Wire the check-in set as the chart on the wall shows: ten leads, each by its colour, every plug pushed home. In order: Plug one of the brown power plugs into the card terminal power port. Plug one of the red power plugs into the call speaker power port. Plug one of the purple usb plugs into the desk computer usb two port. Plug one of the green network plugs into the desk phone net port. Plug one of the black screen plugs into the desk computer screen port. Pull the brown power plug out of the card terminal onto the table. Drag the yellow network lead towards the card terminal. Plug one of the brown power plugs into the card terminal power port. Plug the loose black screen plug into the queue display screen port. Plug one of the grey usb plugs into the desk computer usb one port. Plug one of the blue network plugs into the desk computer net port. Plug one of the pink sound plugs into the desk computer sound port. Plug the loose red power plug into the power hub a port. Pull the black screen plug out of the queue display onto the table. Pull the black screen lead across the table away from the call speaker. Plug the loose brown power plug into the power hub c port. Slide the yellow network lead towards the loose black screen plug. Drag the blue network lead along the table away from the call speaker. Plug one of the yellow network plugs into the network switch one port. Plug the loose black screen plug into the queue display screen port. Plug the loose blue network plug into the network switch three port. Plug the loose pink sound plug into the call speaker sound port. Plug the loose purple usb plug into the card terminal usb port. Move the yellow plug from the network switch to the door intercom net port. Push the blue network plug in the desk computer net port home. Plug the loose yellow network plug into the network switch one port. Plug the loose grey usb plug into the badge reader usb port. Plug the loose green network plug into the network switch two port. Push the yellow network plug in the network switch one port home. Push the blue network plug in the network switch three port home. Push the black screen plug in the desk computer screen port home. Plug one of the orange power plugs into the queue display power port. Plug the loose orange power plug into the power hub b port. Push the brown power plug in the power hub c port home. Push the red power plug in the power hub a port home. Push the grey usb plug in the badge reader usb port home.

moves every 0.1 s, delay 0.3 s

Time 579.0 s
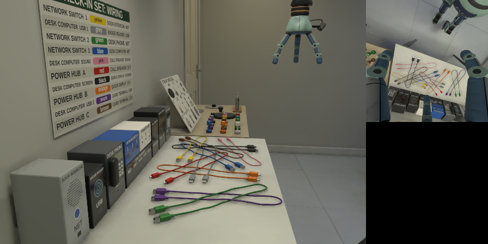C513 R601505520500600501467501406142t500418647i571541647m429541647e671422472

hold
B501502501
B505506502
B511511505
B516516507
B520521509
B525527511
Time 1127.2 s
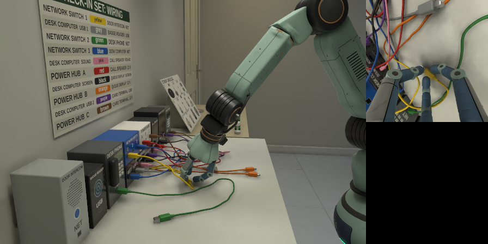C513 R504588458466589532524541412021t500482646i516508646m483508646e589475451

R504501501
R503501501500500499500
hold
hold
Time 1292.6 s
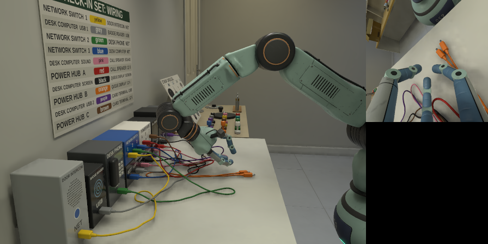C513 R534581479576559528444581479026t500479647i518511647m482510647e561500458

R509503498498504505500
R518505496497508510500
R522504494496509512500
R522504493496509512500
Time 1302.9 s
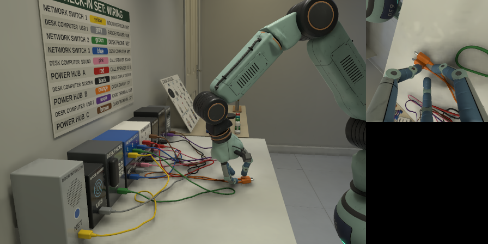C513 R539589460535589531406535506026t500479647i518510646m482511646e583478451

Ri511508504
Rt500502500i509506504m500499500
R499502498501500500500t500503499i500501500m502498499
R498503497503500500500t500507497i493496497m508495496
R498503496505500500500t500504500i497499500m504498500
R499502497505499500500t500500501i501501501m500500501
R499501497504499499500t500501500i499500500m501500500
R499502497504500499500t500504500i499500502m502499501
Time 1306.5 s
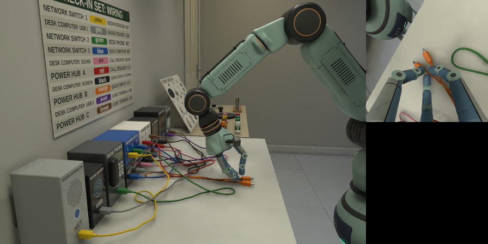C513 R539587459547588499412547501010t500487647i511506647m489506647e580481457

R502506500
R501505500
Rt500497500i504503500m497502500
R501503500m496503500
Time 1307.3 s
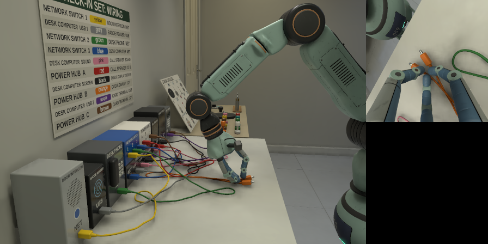C513 R540590458547588499412547501011t500485646i510506645m489506645e579482457

R501501502t500496500i513508503m489508502
R501501502i512508503
Rt500497500i514509502m489508502
R501502502i512508502m490508502
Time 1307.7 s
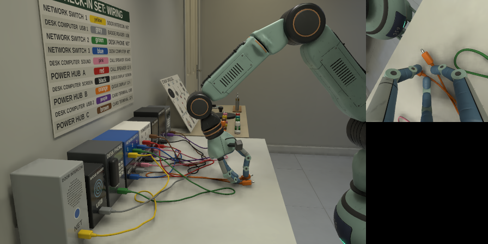C513 R540590459547588499412547501025t500478646i516509645m483509645e579481458

R501502502t500496500i513509502m488509502
R501501502i511509502
R502502502t500495500i512510502m488509502
R502502502i510509502m489508502
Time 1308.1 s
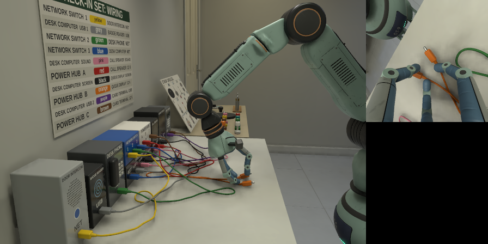C513 R541589460547588499412547501037t500475646i525513645m477513645e580481458

R501502502t500495500i511510502m488509502
R501502502m489508502
R501502502i508508502
Ri506507502m492507502
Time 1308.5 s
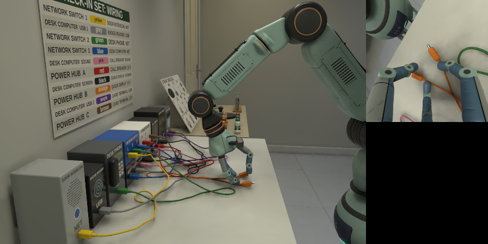C513 R541589461547588499412547501050t500469646i531517646m471517645e580480458

R500501501i504506502m493506502
R499495501500499498500i503506502m494505503
R498490502501498496500t500506500i498501501m495504501
R494486504501496491500t500512500i490493499m500500499
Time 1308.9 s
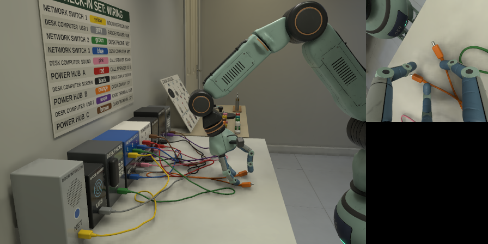C513 R541588461547588499412547501057t500467646i534519646m468519646e581480458

R490484506502493486500t500511500i488491499
R487488508502492484500t500505500i488492499m500499499
R486492509502492483500i494496499m501499500
R488497508502492484500t500504499i496497498m507495499
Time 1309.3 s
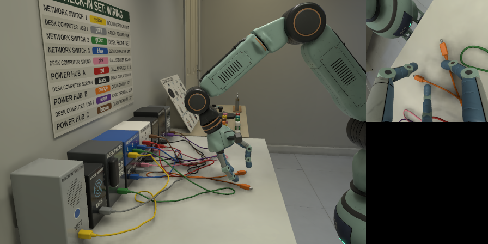C513 R540583463555584503416555497053t500475647i530518647m463522647e576484458

R490502506502492485500t500502500i496497500m504497500
R494504504501494487500t500501500m510494500
R497504502501495490500i497498501m510494501
R499503501501497494500i498499500m510494500
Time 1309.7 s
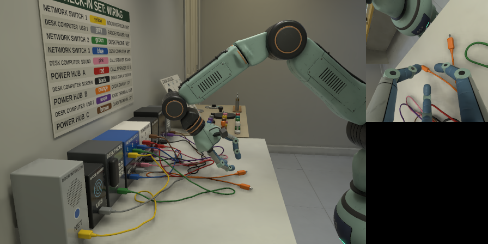C513 R535580466572568512433573490040t500480646i521512646m467519646e564496457

Rt500501500i498499499m502499499
Rt500506498i491495496m506497497
Rt500499500i499500500m504498500
R501501500i502501501m502499501
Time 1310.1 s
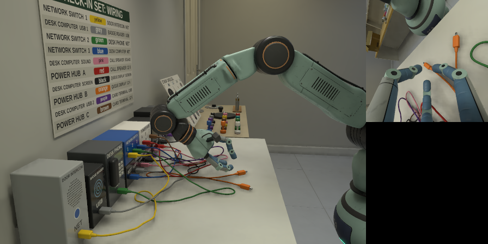C513 R534581467579558518443581487029t500480646i518510647m477513647e560502456

R507506504500495500500m502499501
R513512507500491501500
R515514508500489501500
R514513507500489500500
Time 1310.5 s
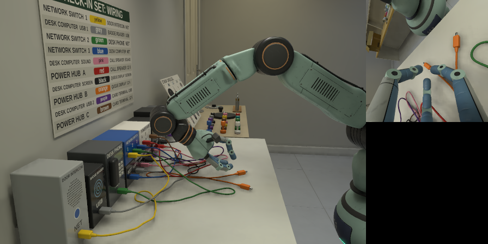C513 R534582468579558518443581487026t500480646i516509646m480511646e560501456

R511511505500491500500
R509509504500494501500
R507506503
R504503502t500504500i496498500m503498500
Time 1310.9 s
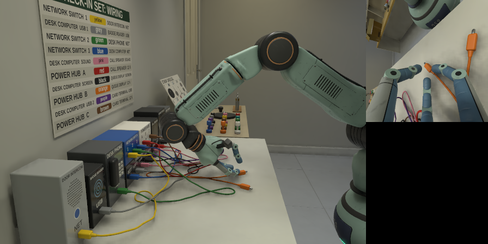C513 R540588471575559530446581478026t500479646i518510646m482511646e563498454

R502503501
R501503500t500504500i496498500m504498500
R500504500t500504500i496498500m504498500
R500505500t500504500i496498500
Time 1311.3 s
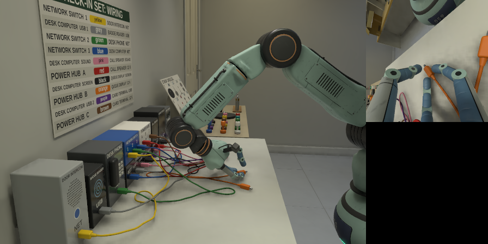C513 R543590472573559533446581476020t500482646i515509647m484509646e563497454

R500505501t500504500i498501500m504500500
R500505501t500504500i500503500m499504501
R501505500t500504500
R501505500t500500499i498504501m501504501
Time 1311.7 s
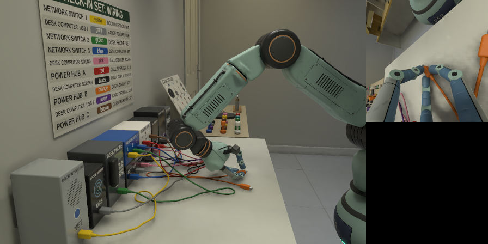C513 R543591472573559533446581476011t500487646i513503646m487504646e563498454

Rt500504497i493501498m507501498
Rt500510495i487498495m513499495
Rt500513493i484497492m517497492
Rm516498493
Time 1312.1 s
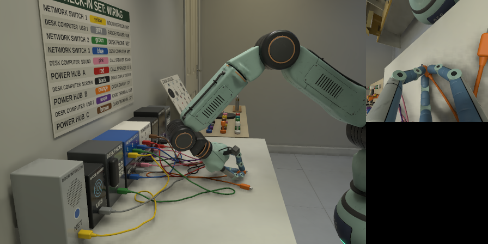C513 R543592472573559533446581476010t500487646i513502645m487502645e562498454

Rt500512494
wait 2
R500500500
R500495500
R502484500
R504473501t500507497i483495491m516495491
